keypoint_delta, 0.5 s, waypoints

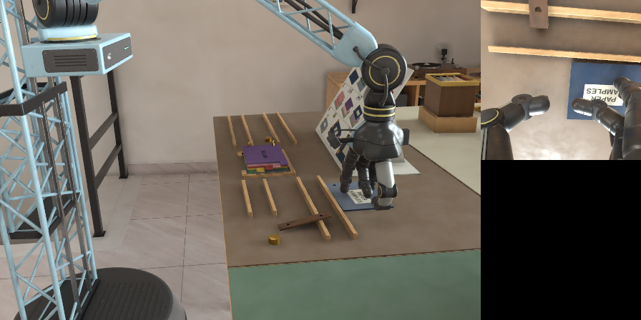R 263 418 889, -1 100 0, -10 0 100, 31, tips 0 -28 158, 30 90 178, 0 26 161, -30 91 178. Camera 448, -1 34 94, 100 3 0

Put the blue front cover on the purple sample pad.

R500510500500501499501501499t500500500i500500501m500500500r500500500
